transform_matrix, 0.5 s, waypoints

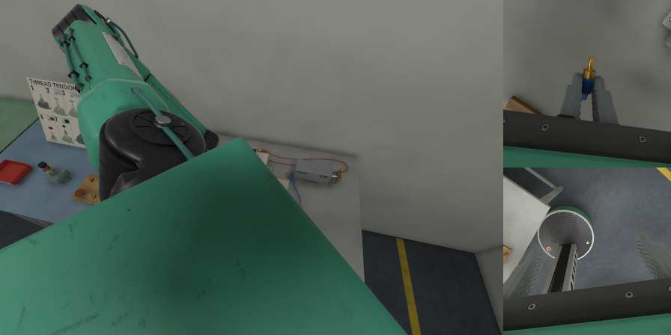R 487 -308 596, 0 0 -100, 0 -100 0, 110. L 209 575 91, -6 19 -98, 91 -39 -13, 13. Base. Head 57 56. Camera 92 61 844, 30 47 -83, 84 -54 0
right matrix: 1.000 0.000 -0.002 0.487 0.000 -1.000 0.001 -0.308 -0.002 -0.001 -1.000 0.596; gripper: 0.110
left matrix: 0.407 0.912 -0.056 0.209 0.901 -0.391 0.187 0.575 0.148 -0.127 -0.981 0.091; gripper: 0.013
base: 0.000 0.000 0.000
head: 0.996 0.973

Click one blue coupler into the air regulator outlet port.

right matrix: 1.000 0.000 -0.001 0.488 0.000 -1.000 0.001 -0.309 -0.001 -0.001 -1.000 0.595
left matrix: 0.709 0.705 -0.019 0.149 0.689 -0.687 0.231 0.667 0.149 -0.177 -0.973 0.063; gripper: 0.000
base: 0.000 0.000 -0.001
